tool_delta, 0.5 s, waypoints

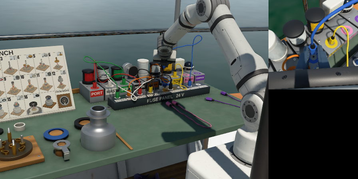R 171 433 1616, 10 64 76, 99 0 -12, 16. Camera 1429, 1 34 94, 100 -3 0

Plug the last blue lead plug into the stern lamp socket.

R499497507501501500484
